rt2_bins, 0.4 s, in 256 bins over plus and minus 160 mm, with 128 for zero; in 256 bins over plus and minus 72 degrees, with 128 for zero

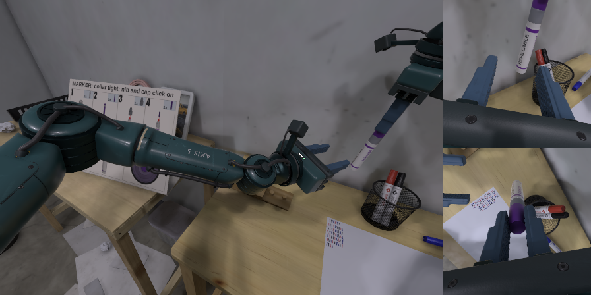R 462 -346 265, 15 4 -99, 63 -78 6, 18. L 456 -257 189, 39 -92 -9, -91 -37 -17, 45. Base. Camera 118 -1 439, 83 -1 -55, -2 -100 0

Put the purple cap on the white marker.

0 110 75 147 125 128 124 227 127 130 128 128 128 128 150 128 128 128
